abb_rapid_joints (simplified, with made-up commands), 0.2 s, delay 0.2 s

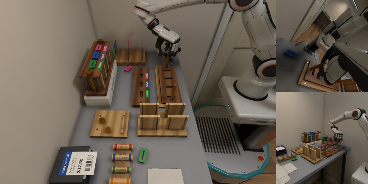R joints 14 33 75 -62 154 104, 521 -108 104, -7 18 -98, -99 9 9, 0, tips 25 49 155, 26 78 157, 9 64 89, -14 61 79, -31 59 72. Torso joints 377. Base. Camera 610 645 620, 9 -67 -73, -100 -9 -3
MoveAbsJ [13.5,33.3,74.6,-62.1,153.8,104.1], v10, fine, tool0;
g_MoveTo 0.5;
Set_thumb [24.8,49.4,154.5];
Set_index [25.9,78.3,157.3];
Set_middle [9.1,64.0,88.7];
Set_ring [-14.2,61.4,79.4];
Set_little [-31.5,59.4,71.9];
Set_torso [376.7];
Set_base [0.0,0.0,0.0];

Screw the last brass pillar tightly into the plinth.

MoveAbsJ [21.8,30.4,79.3,-32.0,139.1,140.4], v800, fine, tool0;
g_MoveTo 0.0;
Set_thumb [26.4,60.6,149.5];
Set_index [28.3,66.6,151.1];
Set_middle [9.1,64.0,88.6];
Set_ring [-14.6,61.0,79.4];
Set_little [-31.0,59.4,71.9];
Set_base [0.2,0.0,0.0];
